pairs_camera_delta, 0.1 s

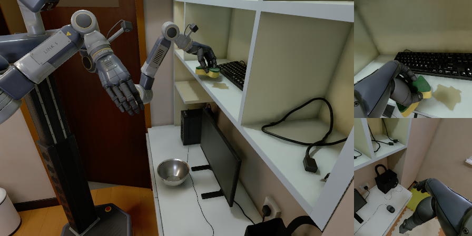R -128 -58 638, 31 72 62, 42 47 -77, 96, tips 15 -12 123, 21 106 124, 4 106 125, -13 107 122, -28 104 102. L 150 -224 955, 43 88 19, -72 46 -52, 33, tips 18 -18 125, 21 -65 126, 4 -65 126, -13 -64 122, -28 -61 110. Camera 974, 0 -87 -50

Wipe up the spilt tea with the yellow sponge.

R: position x=+0 y=+0 z=+0 | L: position x=+14 y=+14 z=+4 rotation rx=-0.1 ry=+0.0 rz=+0.0 grip=-15 thumb thumb_x=-4 thumb_y=-8 thumb_z=-1 index index_x=+0 index_y=+3 index_z=-1 middle middle_x=+0 middle_y=+3 middle_z=-1 ring ring_x=+0 ring_y=+2 ring_z=+0 little little_x=+1 little_y=+0 little_z=+0
